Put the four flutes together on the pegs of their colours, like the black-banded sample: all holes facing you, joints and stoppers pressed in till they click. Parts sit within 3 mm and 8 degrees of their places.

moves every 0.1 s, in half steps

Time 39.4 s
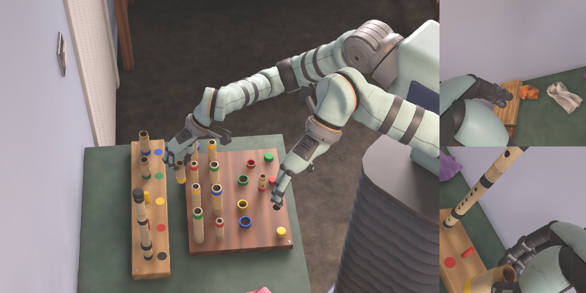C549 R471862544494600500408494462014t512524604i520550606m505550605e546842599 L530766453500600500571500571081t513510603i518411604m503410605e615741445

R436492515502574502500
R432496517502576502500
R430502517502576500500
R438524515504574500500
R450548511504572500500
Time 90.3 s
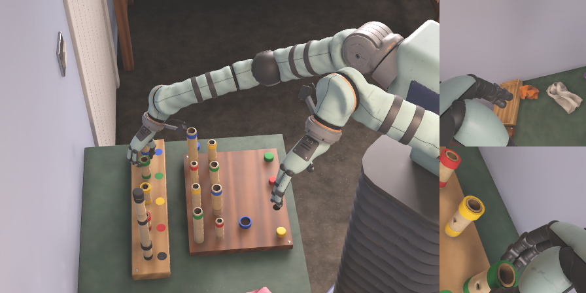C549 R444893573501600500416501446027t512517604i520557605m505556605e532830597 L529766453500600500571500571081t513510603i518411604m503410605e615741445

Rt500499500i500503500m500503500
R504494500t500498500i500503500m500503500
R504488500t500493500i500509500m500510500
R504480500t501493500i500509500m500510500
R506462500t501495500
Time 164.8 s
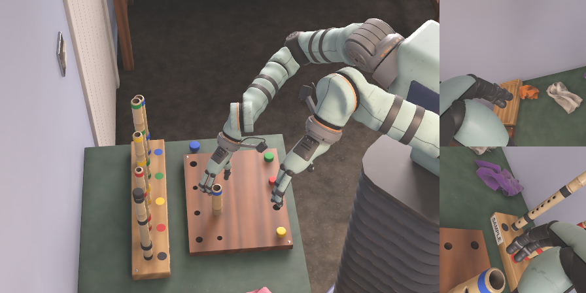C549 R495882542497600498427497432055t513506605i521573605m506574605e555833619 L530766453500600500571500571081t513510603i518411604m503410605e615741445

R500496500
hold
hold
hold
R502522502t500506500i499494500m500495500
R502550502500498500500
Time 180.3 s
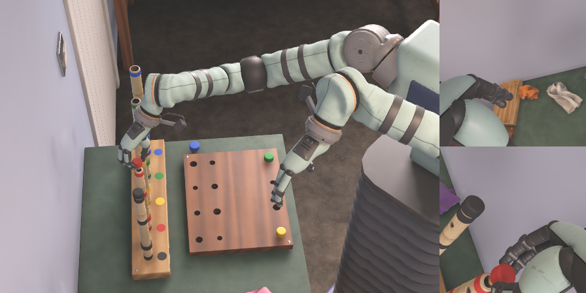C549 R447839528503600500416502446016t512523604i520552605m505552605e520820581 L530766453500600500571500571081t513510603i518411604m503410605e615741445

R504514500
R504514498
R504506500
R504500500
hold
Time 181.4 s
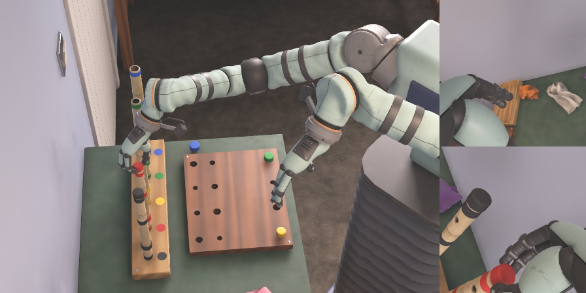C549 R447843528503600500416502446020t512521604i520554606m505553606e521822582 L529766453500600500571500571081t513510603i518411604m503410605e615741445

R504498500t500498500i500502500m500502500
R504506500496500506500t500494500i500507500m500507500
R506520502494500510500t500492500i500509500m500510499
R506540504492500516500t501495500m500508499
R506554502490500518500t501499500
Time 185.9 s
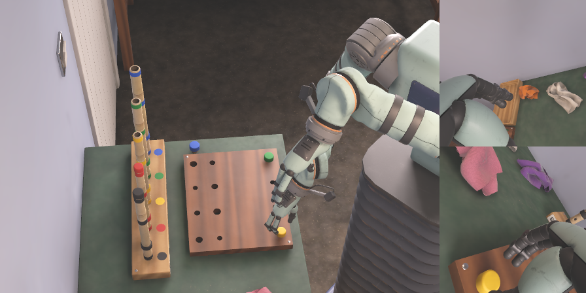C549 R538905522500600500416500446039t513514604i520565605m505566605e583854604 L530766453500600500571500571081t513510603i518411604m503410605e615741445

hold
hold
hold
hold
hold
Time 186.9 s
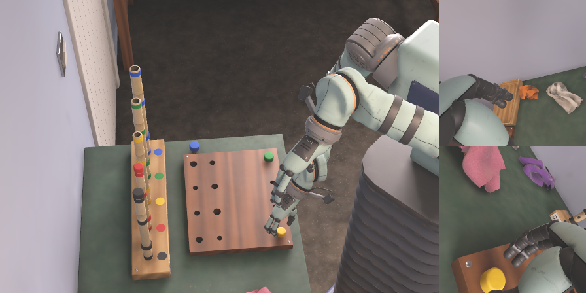C549 R538906522500600500416500446039t513514604i520565605m505566605e583854604 L529766453500600500571500571081t513510603i518411604m503410605e615741445

R502516500t500505500i500495500m500495500
R502520500t500505500i500495500
R502520502t500504500i500494500m500495500
R504512500t500504500i500494500m500495500
R504502500i500494500m500495500
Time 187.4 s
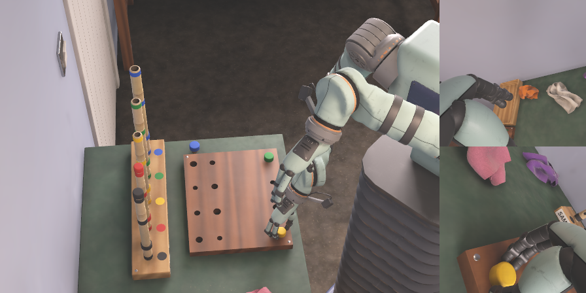C549 R538912522500600500416500446026t513519604i520557606m505559605e583854604 L529766453500600500571500571081t513510603i518411604m503410605e615741445

Rt500504500i500494500m500495500
Rt500504500i500494500m500495500
Rt500499500i499498499m500495500
R504494500t500504499i499496499m500499499
R504472500t501510497i499494498m500498498
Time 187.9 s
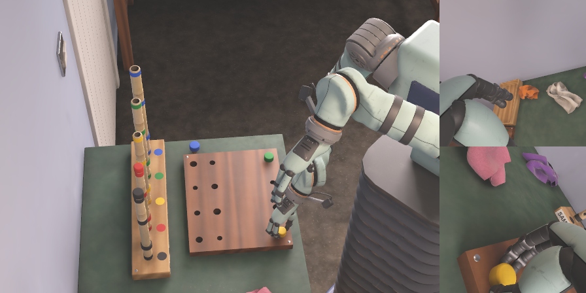C549 R538911522500600500416500446021t513520605i520554606m505554605e583854604 L530766453500600500571500571081t513510603i518411604m503410605e615741445

R496444502t501516496i499492498m500496498
R470424511t501516496m500494498e472490515
R440414519t501513497m500495498e448484517
R422414523t502514496m499494497e438478515
R414416526i498491497e432474515
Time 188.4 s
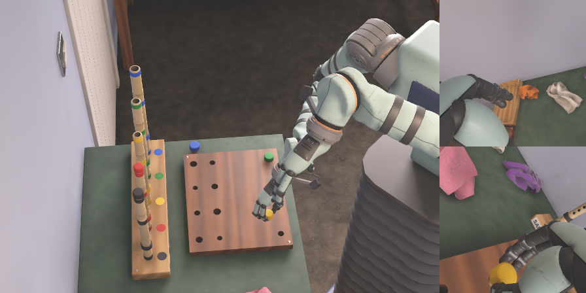C549 R526892526500600500416500446019t513522604i520554606m505554605e574851607 L530766453500600500571500571081t513510603i518411604m503410605e615741445

R412418528m500494498e428468513
R414418528
R414416526
R414418526
R414418528
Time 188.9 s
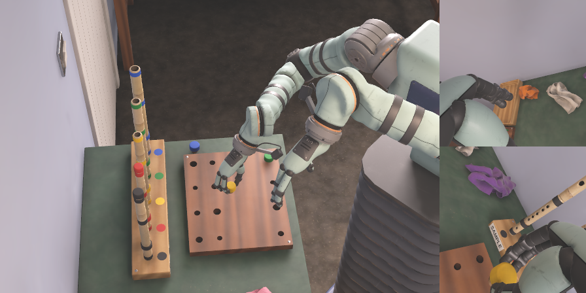C549 R501870533501600500416500445019t513522604i520553606m506554605e554840611 L530766453500600500571500571081t513510603i518411604m503410605e615741445

R414418528
R412418528
R414418528
R414418528
R414418526
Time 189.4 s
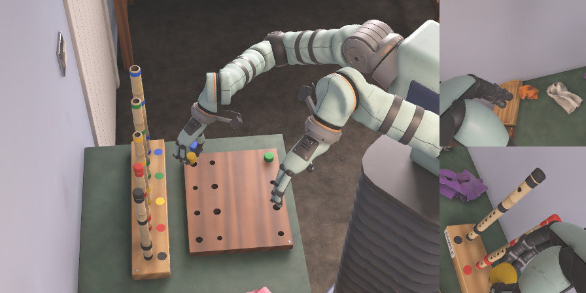C549 R476849541501600500416501445019t513522604i520553606m506554605e538825611 L529766453500600500571500571081t513510603i518411604m503410605e615741445

R414418526e452454477
R414418528e453456471
R416418528
R418424526
R434452521
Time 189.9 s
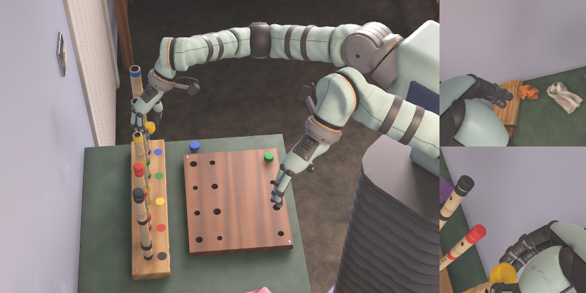C549 R452827548501600499416501445019t513522604i520553606m506554605e525810603 L529766453500600500571500571081t513510603i518411604m503410605e615741445

R454482515
R478508508502500504500
R496522504
R504522500t501512497i499493498m499495498
R504514500t501510498i499494498m499496499
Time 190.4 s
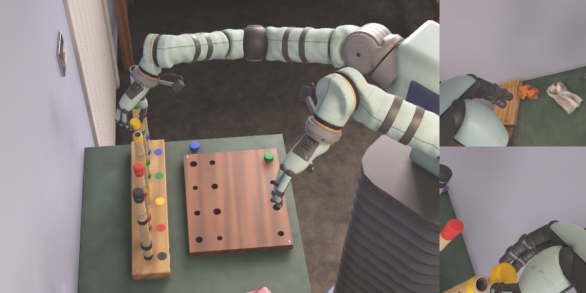C549 R445829550500600500416500445019t513522604i520553606m505554605e523810600 L530766453500600500571500571081t513510603i518411604m503410605e615741445

hold
hold
Rm500497499
hold
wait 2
R506496500
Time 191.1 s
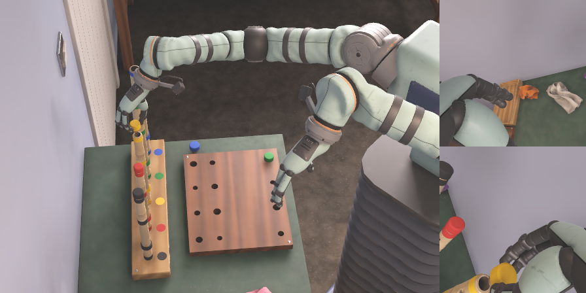C549 R445830550500600500416500445019t513522604i520553605m505554605e523811600 L529766453500600500571500571081t513510603i518411604m503410605e615741445

hold
hold
hold
R506500500498500496500
R506504498498500494500
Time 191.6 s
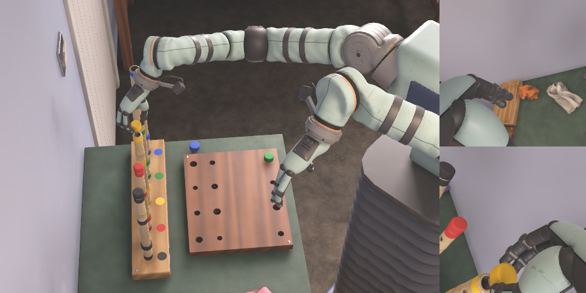C549 R446831550502600499416501445019t513522604i520553605m505554605e523811600 L530766453500600500571500571081t513510603i518411604m503410605e615741445

R504506498498500496500
R504510500
R504514502
R504514502
R504508500
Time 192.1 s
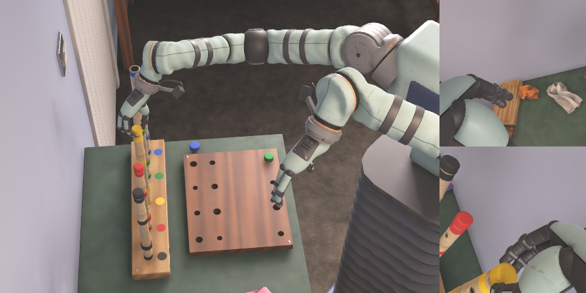C549 R446835550503600499416502445019t513522604i520553605m505554605e524813599 L529766453500600500571500571081t513510603i518411604m503410605e615741445

hold
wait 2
Rt500505499i500497499m500498499
Rt500501500i500499500m500499500
R502498500t500499500i500501500m500501500
Rt500499500i500502500m500502500
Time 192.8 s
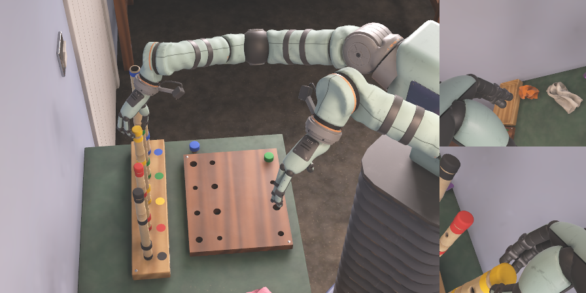C549 R446835550503600499416502445021t513520605i520554606m505555605e524813599 L530766453500600500571500571081t513510603i518411604m503410605e615741445

Rt500498500i500502500m500503500
R504498500t500497500i500503500m500503500
R506506500498500504500t500493500i500509500m500508500
R506518502496500510500t500495500
R506540504494500514500
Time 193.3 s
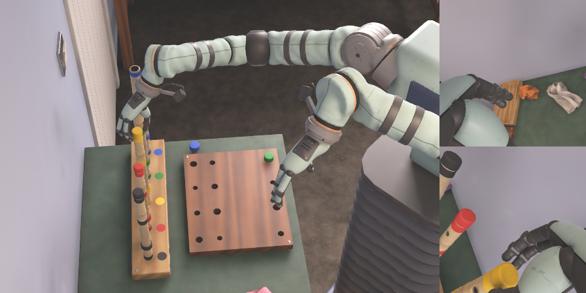C549 R446838550499600497416498445035t512515605i520563606m505562605e525815601 L529766453500600500571500571081t513510603i518411604m503410605e615741445

R506556502492500516500e532556503
R504554502494500514500m501501500
R504542502496500508500
R502532502498500504500
R500526500
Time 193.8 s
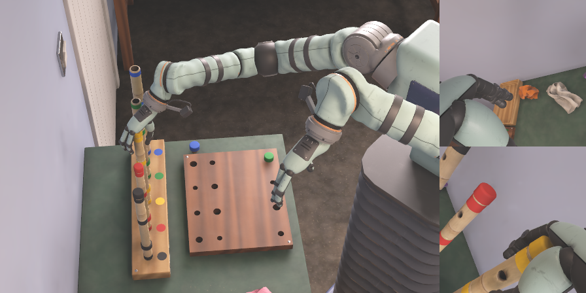C549 R445851551490599492417487446038t512514605i521565606m506565605e532826601 L530766453500600500571500571081t513510603i518411604m503410605e615741445

R500524502
R498532504i499500500
R496536506
hold
R498522502i500500499
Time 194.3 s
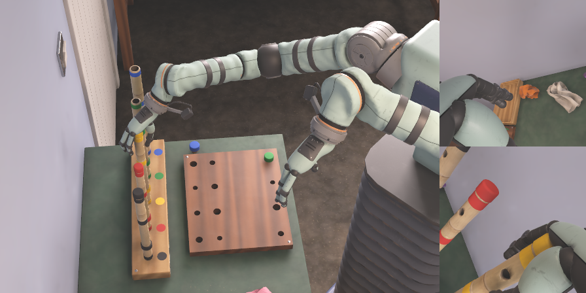C549 R445852551488599491417485446038t512514605i520565606m506565605e532827600 L532765453499600500571500571081t513510603i518411604m503410605e615741445

R500510500
R502500498
R504492500
R508490500
Ri500500501
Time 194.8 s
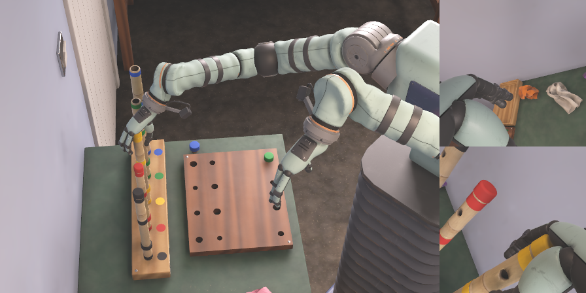C549 R445851551489599492417487446038t512514605i520565605m506565605e532826601 L529766453500600500571500571081t513510603i518411604m503410605e615741445

hold
hold
hold
R500468500t500498500i500502500m500502500
R502436500
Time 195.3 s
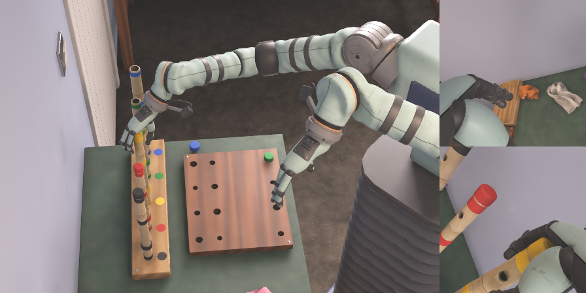C549 R446849550489599493417487446039t512513605i520565606m506565605e531825602 L530766453500600500571500571081t513510603i518411604m503410605e615741445

R504406500
R510390502500502500500
R540420515e501468528
R571468529502502498500e533498549
R587522536502504496500e557522559
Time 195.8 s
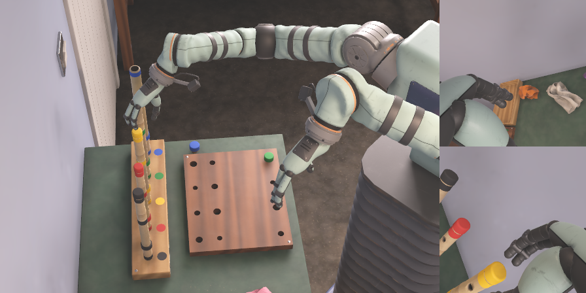C549 R453829554489599494416488447042t512512605i520567606m506566605e532816610 L529766453500600500571500571081t513510603i518411604m503410605e615741445

R593562540502504496500e575544555
R595578540502504496500e587554548
R595582538502506496500e593552542
R595582538502506494500e599548536
R595580540502506494500e605544528
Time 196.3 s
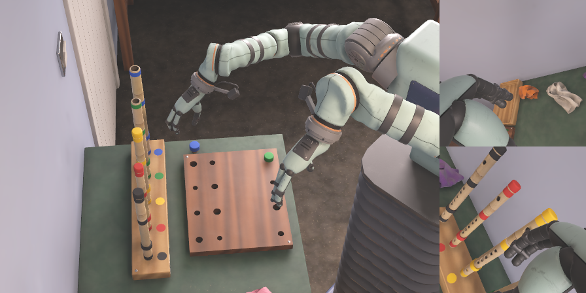C549 R478849564492600496413491451042t512512605i520567606m506567605e556829623 L529766454500600500571500571081t513510603i518411604m503410605e615741445

R595580540502506494500e608540522
R595580540502506496500e612534514
R595578540504506496500e616526508
R595576538504506494500e616518500
R593578538502506494500
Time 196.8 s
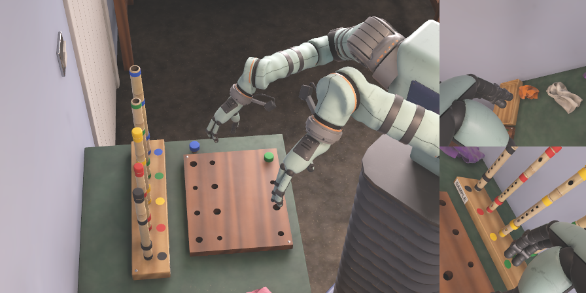C549 R503872575496600498410496456042t512512605i520567606m506567605e587838626 L530765453500600500571500571081t513510603i518411604m503410605e615741445

R593578538502504496500
R593578538502504496500
R593578538502504496500
R589578536502504496500
R579576533
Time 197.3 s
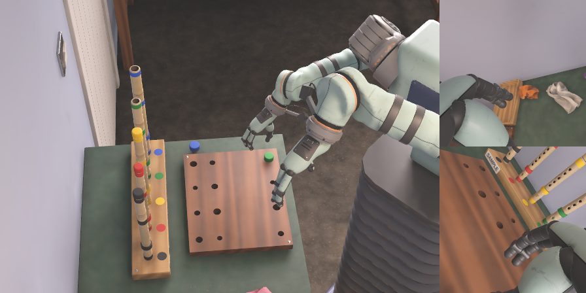C549 R528894586499600500408499460042t512512605i520567606m506567605e616835622 L530766453500600500571500571081t513510603i518411604m503410605e615741445

R548566519500502498500e538500479
R520552508
R506530502
hold
R500498498
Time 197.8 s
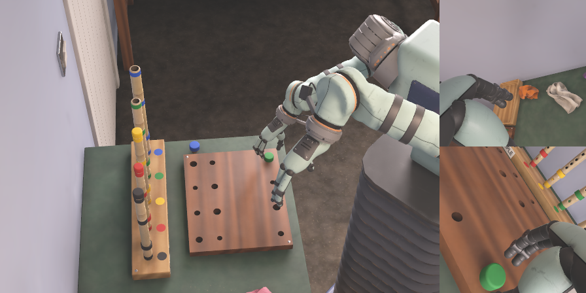C549 R535906589500600499408500461042t512512605i520567606m506567605e621836619 L530766454500600500571500571081t513510603i518411604m503410605e615741445

hold
hold
hold
R498496498
hold
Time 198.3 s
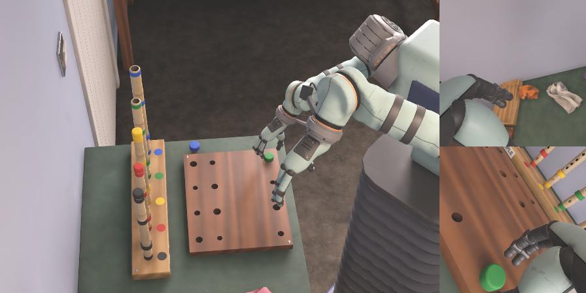C549 R535906589500600500408500460042t512512605i520567606m506567605e621836618 L530766454500600500571500571081t513510603i518411604m503410605e615741445

hold
hold
hold
R500506498t500503500i500497500m500497500
R500518496502502500500t500506500i500495500m500495500
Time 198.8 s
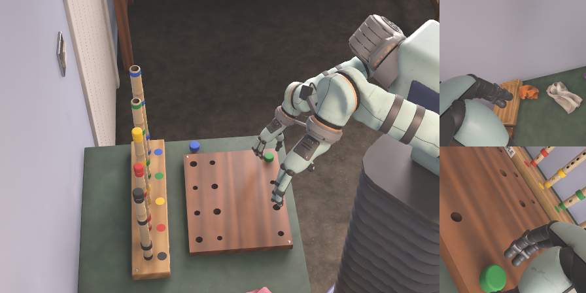C549 R534908589500600500408500461039t512513605i520565606m506565605e620837618 L530766454500600500571500571081t513510603i518411604m503410605e615741445

R500522496i500495500m500495500
R502522496500500500500t500505500i500494500m500495500
R502514498t500505500i500494500m500495500
Rt500504500i500494500m500495500
Rt500505500i500494500m500495500
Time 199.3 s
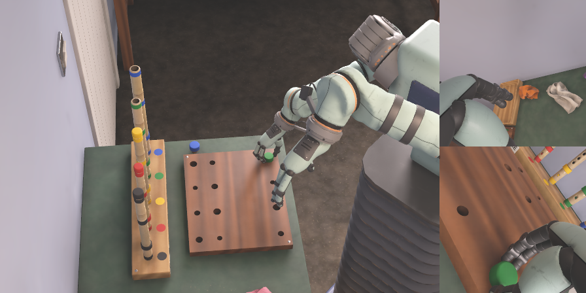C549 R534912588500600500408500461025t512520605i520557606m506557605e619839616 L530766453500600500571500571081t513510603i518411604m503410605e615741445

Rt500500499i500493500m500495500
Ri500493500m499500500
R502494500t501506499i500496499m500498499
R504472500t501513498i499495498m500496498
R498444500t502517496i499494497m500494497
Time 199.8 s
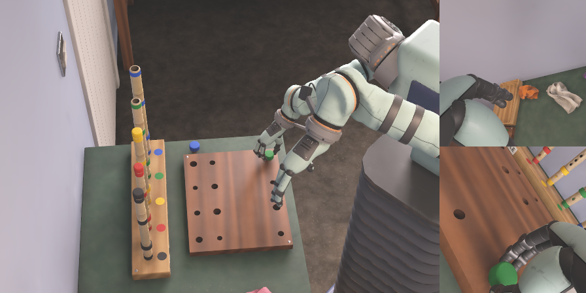C549 R534908588500600500408500461022t513521604i520555606m506556605e620838617 L529766454500600500571500571081t513510603i518411604m503410605e615741445

R470420495t501513497i499495498m500495498
R442410489i499494498
R424410485i499493498
R416412484e414506526
R414410484e404502524
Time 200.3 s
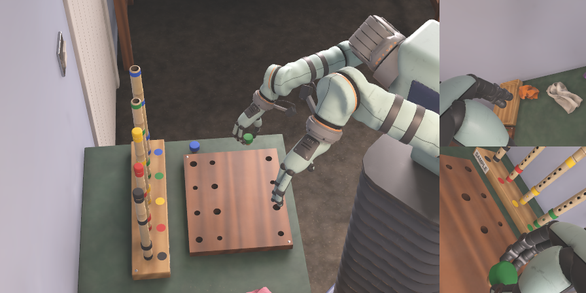C549 R516884585501600500408501461022t513521604i521555606m506556605e606837624 L530766454500600500571500571081t513510603i518411604m503410605e615741445

R414410484
R416412484
R416410486
R416410486
R418412484
